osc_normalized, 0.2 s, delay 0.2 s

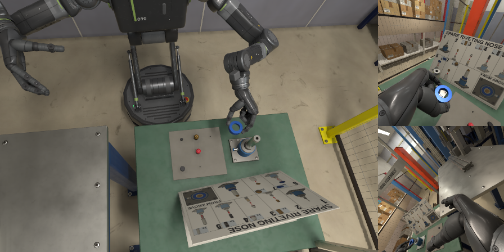R 431 -285 387, 35 91 -24, 91 -39 -13, 96, tips 15 -12 123, 21 106 124, 4 106 125, -13 107 122, -28 104 102. L 582 239 158, 55 -44 -71, -63 -77 -1, 27, tips 15 -17 124, 14 -74 125, 7 -45 63, -10 -42 56, -22 -41 51. Base. Camera 825 -33 911, -33 13 -93, 17 98 7

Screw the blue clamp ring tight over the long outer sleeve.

[0.000, 0.000, 0.000, 0.000, 0.000, 0.000, -1.00, 0.000, 0.000, 0.000, 0.000, 0.000, 0.000, 0.000, 0.000, 0.000, 0.000, 0.000, 0.000, 0.000, 0.000, 0.000, 0.118, 0.145, 0.051, 0.000, 0.000, 0.000, 0.74, 0.000, 0.000, 0.000, 0.000, 0.000, 0.000, 0.000, 0.000, 0.000, 0.000, 0.000, 0.000, 0.000, 0.000, 0.000, 0.000, 0.000, 0.000]
